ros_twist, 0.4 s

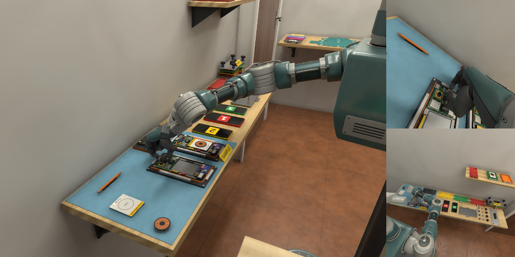R 549 253 815, 0 -1 -100, 99 13 0, 1, tips 17 34 107, 19 54 106, 7 45 62, -10 43 56, -22 42 51. Base. Camera 33 785 1325, 51 -71 -48, -81 -58 0

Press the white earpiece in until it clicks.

twist: {linear: {x: 0.000, y: 0.000, z: 0.011}, angular: {x: 0.00, y: 0.00, z: 0.00}}
gripper: {position: 0.001}
thumb: {thumb_x: 0.000, thumb_y: 0.004, thumb_z: -0.003}
index: {index_x: -0.002, index_y: 0.006, index_z: 0.002}
middle: {middle_x: -0.002, middle_y: -0.004, middle_z: 0.024}
ring: {ring_x: 0.000, ring_y: -0.005, ring_z: 0.020}
little: {little_x: 0.003, little_y: -0.005, little_z: 0.017}
cmd_vel: {linear: {x: 0.000, y: 0.000}, angular: {z: 0.000}}
